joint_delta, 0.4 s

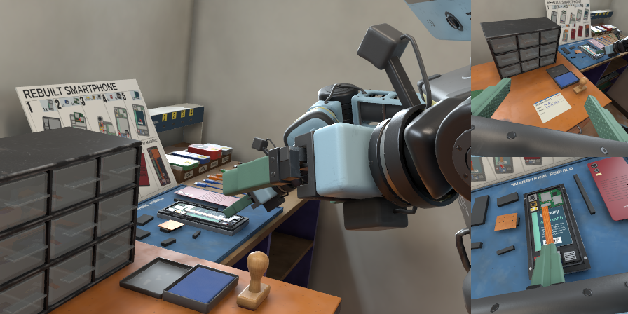R joints 114 39 -106 125 -149 87 106, 531 -175 46, 71 -14 -69, -21 -98 -1, 0. L joints 21 56 59 119 -67 91 -32, 371 445 289, 64 -64 -42, -74 -66 -13, 110. Torso joints 399. Base. Camera 340 923 419, 17 -96 -22, -97 -20 10

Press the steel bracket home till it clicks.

R488500494495485494504501 L500500499500500499500500 B500500500
